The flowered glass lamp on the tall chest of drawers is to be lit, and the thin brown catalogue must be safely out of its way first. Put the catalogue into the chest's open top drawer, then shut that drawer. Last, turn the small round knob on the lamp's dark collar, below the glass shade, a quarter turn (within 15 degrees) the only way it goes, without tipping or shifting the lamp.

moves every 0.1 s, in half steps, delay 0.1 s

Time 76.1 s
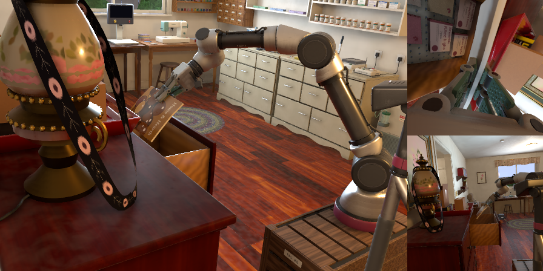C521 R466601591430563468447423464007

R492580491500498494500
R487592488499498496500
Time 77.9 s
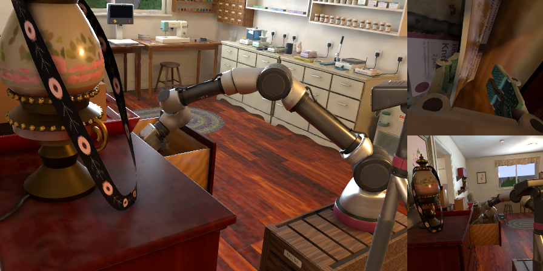C521 R439653574432565466446424464083

R506514502506500493529
R508520502507500491500
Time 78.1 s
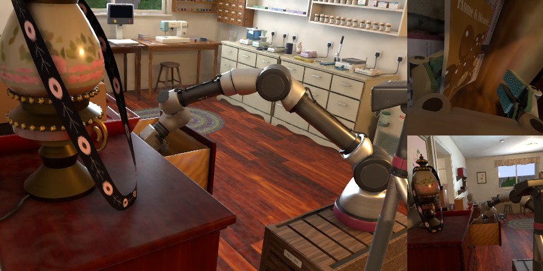C521 R440655574433566467444426463102

R508524502507500490500
R511528505510500488500
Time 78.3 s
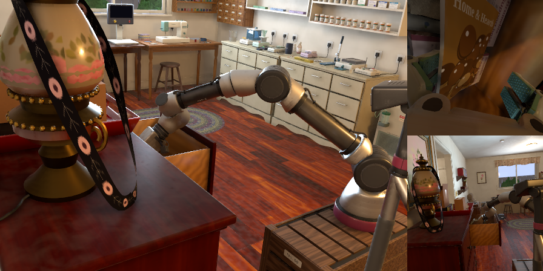C521 R440659574436570469441429461112

R515528506510500486500
R522522510511500484500
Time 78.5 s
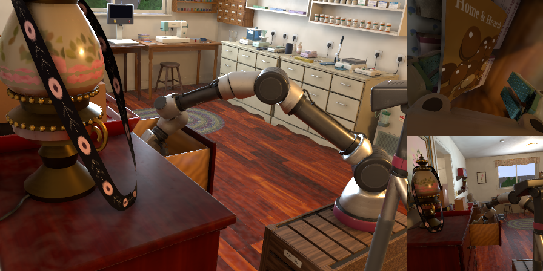C521 R441661575439573471438433459111

R525514513511500484500
R523504513508500488500
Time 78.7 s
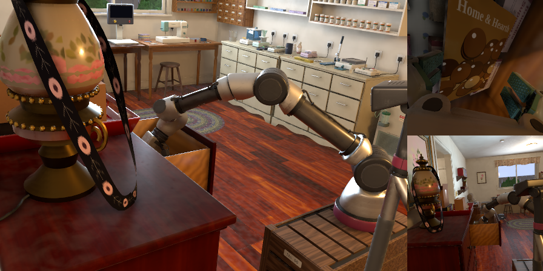C521 R444664577444579474434439456111

R518500511507500491500
R511498505
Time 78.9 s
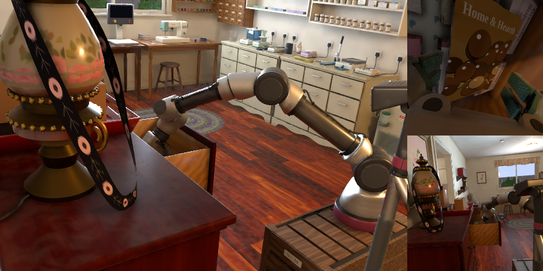C521 R445665578447581475432442455111

hold
hold
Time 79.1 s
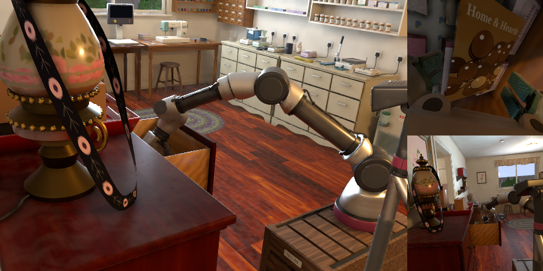C521 R446665578447582476432443455111

hold
hold
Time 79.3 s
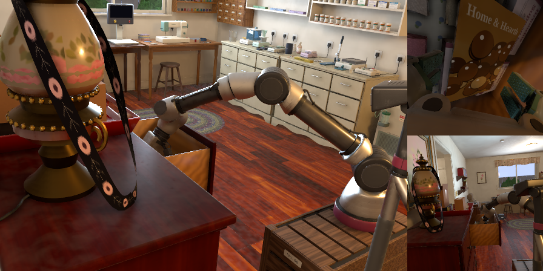C521 R446665578448582476432443455111

R504496501
R504494501
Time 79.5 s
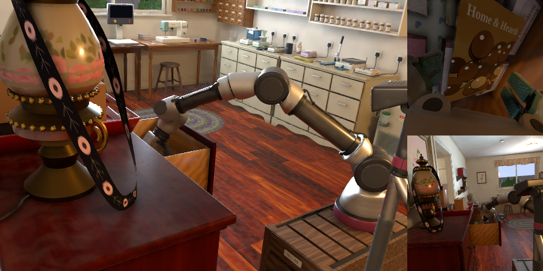C521 R446665578448582476432443455111

hold
hold
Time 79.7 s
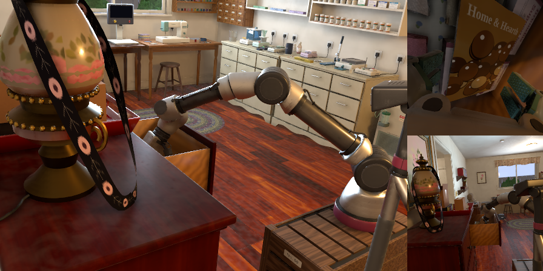C521 R446664578447582476432443455111

hold
R508482502500500500460
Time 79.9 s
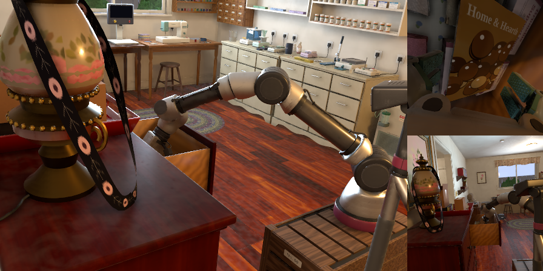C521 R446664578447582476432443455111

R515462506498500499460
R524436511498498499460
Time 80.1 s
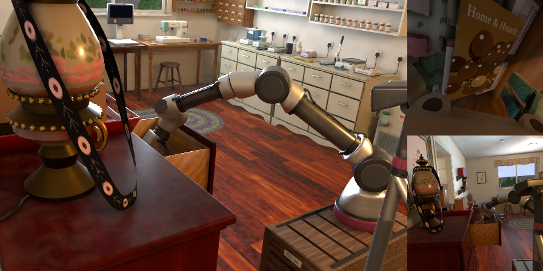C521 R447661579448582476431443455111

R532420518
R544410521499498498460
